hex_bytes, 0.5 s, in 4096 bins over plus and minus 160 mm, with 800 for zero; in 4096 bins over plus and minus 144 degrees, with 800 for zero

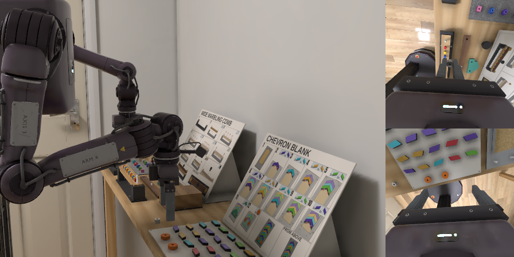R -68 407 1185, 0 100 0, 17 0 -99, 110. L -251 380 1839, 0 100 0, 95 0 33, 14. Base. Camera 531, 0 17 99, 100 1 0

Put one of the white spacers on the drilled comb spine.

8048018028008008000009C97418CD800800800FFF800800800
